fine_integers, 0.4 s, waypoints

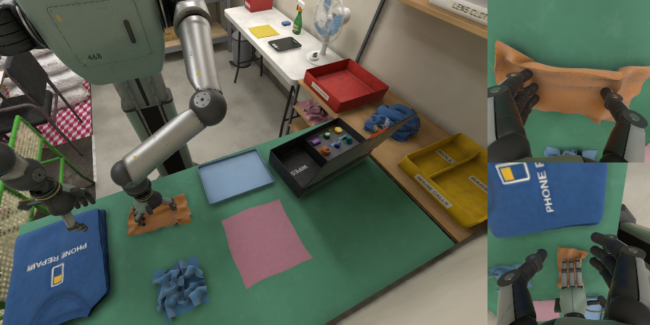R 420 -255 158, 0 0 -100, -100 0 0, 69, tips 0 -45 145, 23 42 147, 0 42 147, -23 42 147. L 421 -67 17, -1 -2 -100, -1 100 -2, 100, tips 0 61 144, 23 -63 145, 0 -56 146, -23 -57 146. Base. Camera 863 121 820, -55 21 -81, 36 93 0
42014,-25458,15812,-22225,22202,-22,6928,0,-4453,14496,2303,4243,14651,0,4245,14675,-2303,4235,14686,42055,-6659,1739,232,-31359,274,9986,0,6120,14364,2303,-6253,14549,0,-5636,14593,-2303,-5681,14607,0,0,0

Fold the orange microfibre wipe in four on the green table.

42006,-25465,15812,-22167,22100,5,6982,0,-4495,14497,2303,4276,14653,0,4278,14677,-2303,4267,14687,42041,-6227,1549,248,-31394,59,10658,0,6717,14322,2303,-5761,14659,0,-5485,14718,-2303,-5445,14725,-26,48,4
